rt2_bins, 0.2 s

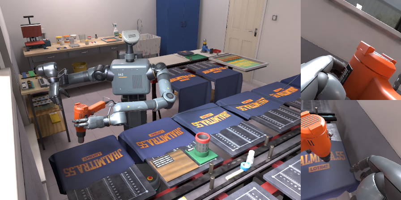R 395 -404 312, -22 33 -92, 93 -22 -31, 71, tips 17 -13 122, 29 105 124, 6 44 75, -13 40 67. L 538 -267 257, -46 -84 -28, -81 53 -26, 74, tips 17 -5 124, 28 -100 126, 6 -92 125, -14 -43 56. Base. Camera 1681 111 937, -90 2 -44, 3 100 -2

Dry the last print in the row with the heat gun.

0 128 128 128 128 128 128 68 128 128 128 128 128 128 128 128 128 128 128 128 133 121 135 126 124 135 97 128 128 128 128 128 128 128 128 128 128 128 128 128 128 128
